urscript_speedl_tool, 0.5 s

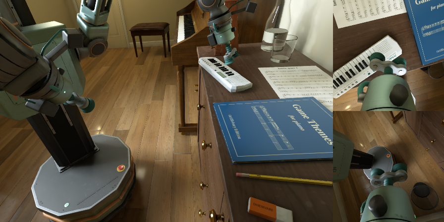R -209 202 335, 2 78 62, 90 26 -35, 40. L 190 229 570, 35 92 -18, -55 5 -83, 40. Camera 782, -5 59 81, 100 8 0

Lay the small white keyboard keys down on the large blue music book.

speedl(in_tool([0.000, 0.000, 0.000, 0.00, 0.00, 0.00]), a=5) # right
rq_move(0) # right
speedl(in_tool([0.004, -0.004, 0.040, -0.05, -0.33, -0.01]), a=5) # left
rq_move(0) # left
